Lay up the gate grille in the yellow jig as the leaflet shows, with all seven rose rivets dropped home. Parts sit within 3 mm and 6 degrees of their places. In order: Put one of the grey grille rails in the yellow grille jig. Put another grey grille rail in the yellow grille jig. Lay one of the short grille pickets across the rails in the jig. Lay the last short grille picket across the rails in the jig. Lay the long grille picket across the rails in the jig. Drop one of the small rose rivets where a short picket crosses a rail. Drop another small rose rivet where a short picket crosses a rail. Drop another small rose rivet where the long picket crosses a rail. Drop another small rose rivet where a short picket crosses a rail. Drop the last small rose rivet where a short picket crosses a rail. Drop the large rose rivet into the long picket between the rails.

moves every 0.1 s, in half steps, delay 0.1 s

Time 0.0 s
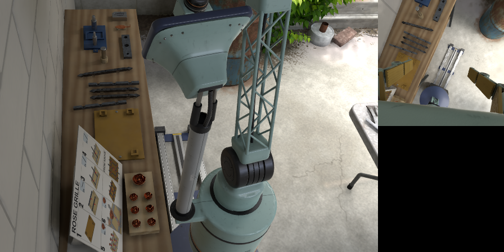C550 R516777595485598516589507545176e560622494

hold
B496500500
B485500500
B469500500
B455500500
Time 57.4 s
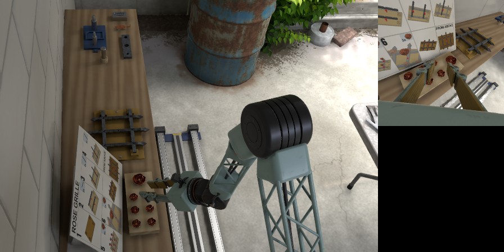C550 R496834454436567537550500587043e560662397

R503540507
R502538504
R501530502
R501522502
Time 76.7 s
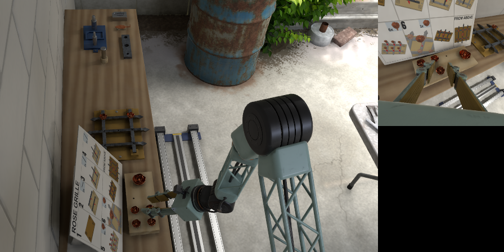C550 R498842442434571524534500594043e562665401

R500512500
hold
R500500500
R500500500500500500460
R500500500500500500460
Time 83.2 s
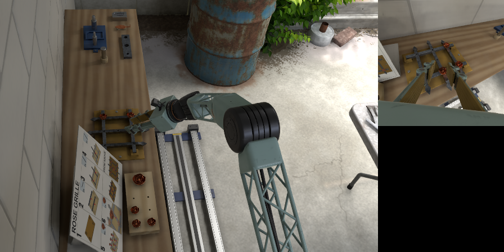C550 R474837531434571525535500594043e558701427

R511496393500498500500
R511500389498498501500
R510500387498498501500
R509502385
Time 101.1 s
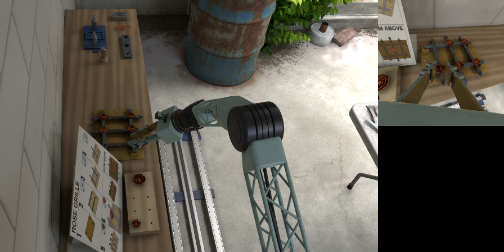C550 R477843518431571512518500598029e561700427

hold
hold
hold
R500498500
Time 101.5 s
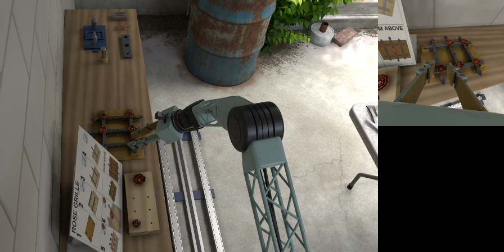C550 R477843518431571512518500598043e561700427

R500486500
R501472497
R501468487
R503474471
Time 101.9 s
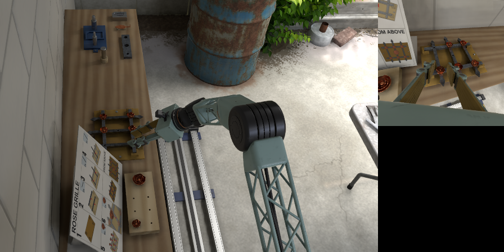C550 R477839518430571513518500598043e561698426

R504482444500498500500
R508488418500496500500
R509496400500494500500
R511500393497492499500
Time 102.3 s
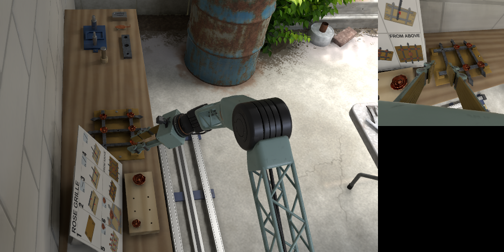C550 R478836505430570513517499599043e562689421

R510500391497490499500
R509500389496490500500
R509500389496490500500
R509502389495488498500
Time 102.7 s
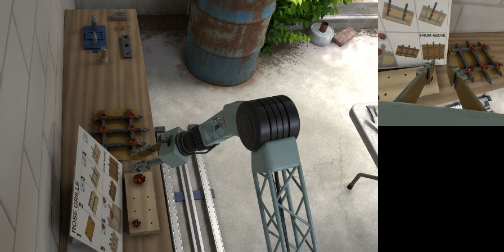C550 R481836483429570510513498599043e562679413

R509502389497488497500
R507500390497488499500
R509500389496488500500
R509502389496488500500
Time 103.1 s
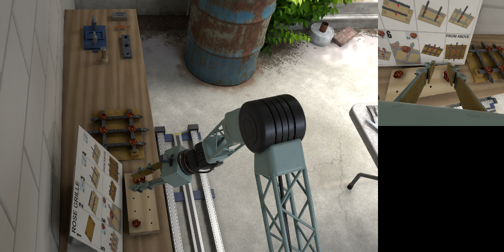C550 R483836460429570507507498600043e561671406

R509502389496490500500
R508502392496490500500
R509504398
R508508407496492500500
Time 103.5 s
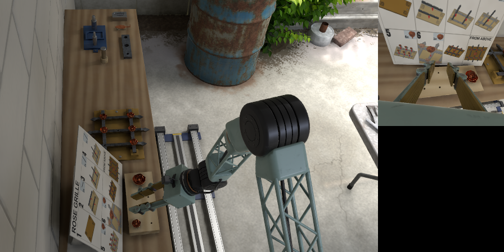C550 R486836438429570503503498600043e560665400

R504512433
R501514462
R500512485
R499508494497498499500
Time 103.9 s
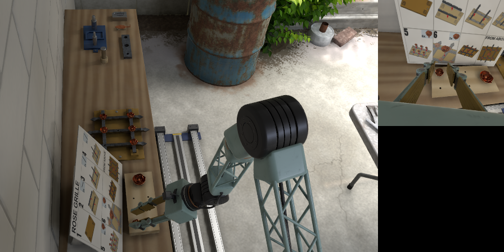C550 R487838427429570502501499600043e559664398

R500502496
hold
hold
hold
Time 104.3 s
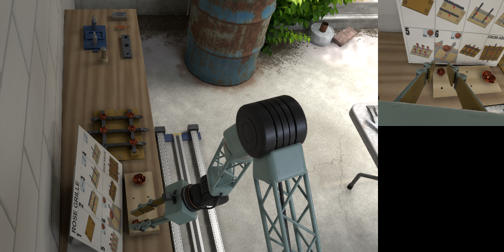C550 R487839425429571500500500600043e558664398

R501516502
R503528503
R503532503
R503522501
R500512500
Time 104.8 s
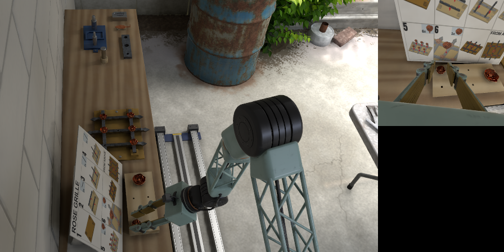C550 R487843426429571500500500600043e557668402

hold
hold
R498502501500500500460
R500502500500500500490
R500502500500500500460
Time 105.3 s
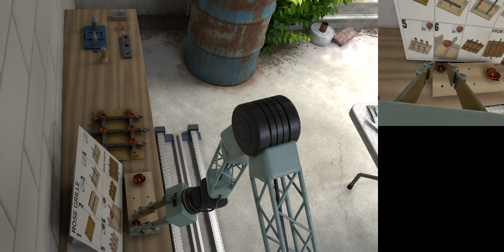C550 R487844426429571500500500600043e557669403

R500502500500500500490
R498502501500500500467
hold
hold
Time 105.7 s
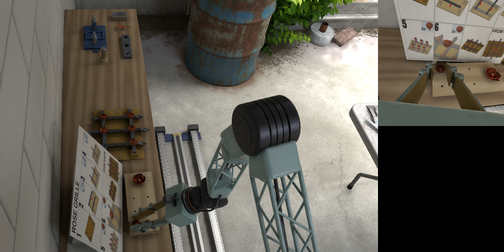C550 R487844426429571500500500600032e557669403

hold
hold
hold
R499486498
R500470500
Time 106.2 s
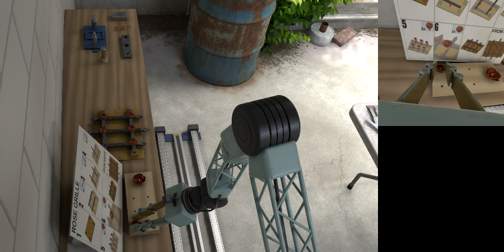C550 R487844426429571500500500600029e557669403

R504452509
R506450524
R513460555
R519474585
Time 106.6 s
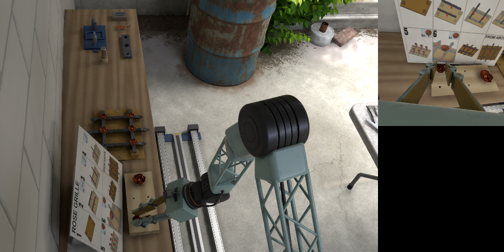C550 R488836428429571500500500600029e560663398

R526488606
R525496613
R521500615
R515500616
